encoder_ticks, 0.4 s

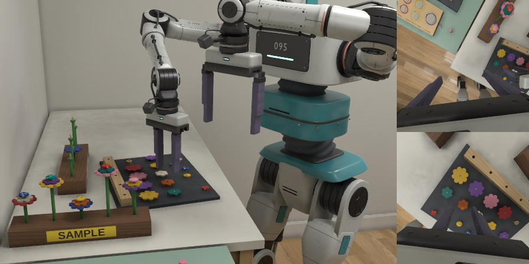R joints 103 34 -121 105 95 -65 57, 437 -156 73, 0 0 -100, 18 -98 0, 54. L joints 113 33 -96 95 -71 95 -108, 460 138 281, 0 0 -100, 17 -99 0, 128. Torso joints 380. Camera 1198 937 602, -60 -74 -30, -78 62 1
3225,2435,676,3247,3131,1309,2696,54,3328,2420,959,3124,1244,3129,815,128,380

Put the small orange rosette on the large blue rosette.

3175,2422,661,3225,3089,1343,2705,54,3328,2420,959,3124,1244,3129,815,128,380
